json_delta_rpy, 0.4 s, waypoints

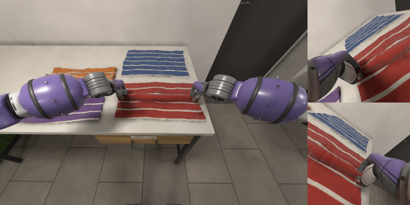R 552 -200 822, 5 2 -100, 100 -3 5, 0, tips 16 44 121, 21 58 125, 4 58 124, -13 56 122. L 563 159 822, 5 -2 -100, -100 3 -5, 0, tips 16 -45 121, 21 -58 125, 4 -58 124, -13 -56 121. Base. Head 0 52. Camera 170 0 1280, 62 0 -79, 0 -100 0

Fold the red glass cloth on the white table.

{"right": {"position": {"x": 5.9, "y": 0.3, "z": 48.1}, "rotation": {"roll": 1.0, "pitch": -3.9, "yaw": 0.3}, "thumb": {"thumb_x": 1.2, "thumb_y": 7.9, "thumb_z": -3.0}, "index": {"index_x": -1.0, "index_y": -7.9, "index_z": -3.0}, "middle": {"middle_x": 0.0, "middle_y": -0.2, "middle_z": -0.4}, "ring": {"ring_x": 0.0, "ring_y": -1.0, "ring_z": 0.0}}, "left": {"position": {"x": 4.2, "y": 1.3, "z": 47.9}, "rotation": {"roll": -1.3, "pitch": -3.7, "yaw": 0.5}, "thumb": {"thumb_x": 0.2, "thumb_y": -7.7, "thumb_z": -3.1}, "index": {"index_x": -1.0, "index_y": 8.0, "index_z": -3.0}, "middle": {"middle_x": 0.1, "middle_y": 0.7, "middle_z": -0.1}, "ring": {"ring_x": 0.0, "ring_y": 1.0, "ring_z": 0.0}}, "head": {"pan": 0.0, "tilt": 0.1}}
